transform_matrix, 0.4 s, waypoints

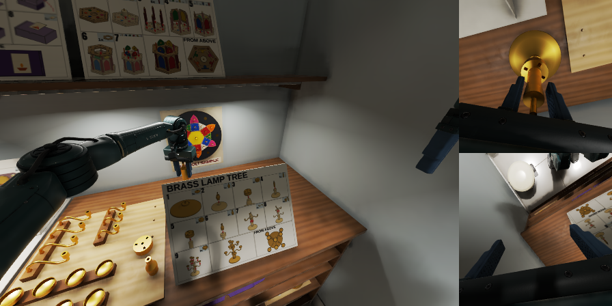R 349 -400 416, -1 0 -100, 0 100 0, 110. L 627 197 183, 1 0 -100, 16 99 0, 37. Base. Head 1 29. Camera 120 2 565, 87 1 -49, 2 -100 0
right matrix: -1.000 0.000 -0.014 0.349 0.000 1.000 -0.002 -0.400 0.014 -0.002 -1.000 0.416; gripper: 0.110
left matrix: -0.987 0.158 0.012 0.627 0.158 0.987 -0.003 0.197 -0.013 -0.001 -1.000 0.183; gripper: 0.037
base: 0.000 0.000 0.000
head: 0.017 0.509

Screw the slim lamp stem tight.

right matrix: -1.000 0.000 -0.014 0.349 0.000 1.000 -0.002 -0.400 0.014 -0.002 -1.000 0.417
left matrix: -0.932 -0.363 0.013 0.627 -0.363 0.932 -0.001 0.196 -0.012 -0.005 -1.000 0.183
